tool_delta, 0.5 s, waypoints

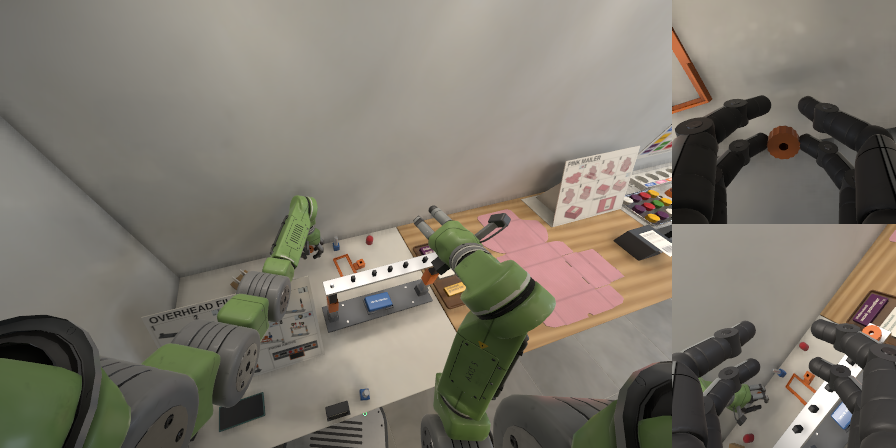R 225 412 334, 7 50 86, 75 54 -38, 45, tips 19 -31 147, 18 30 146, -18 30 146, -18 -30 146. L -102 795 510, 0 100 1, -100 0 -5, 21, tips 19 19 147, 18 -19 146, -18 -20 147, -18 20 147. Base. Camera 1667, 0 77 64, 100 0 0

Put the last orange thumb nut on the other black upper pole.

R500501500500500500499t500500500i500500500m500500500r500500500 L511427403500500506501t500500500i500500500m500505498r500495498 B500500500
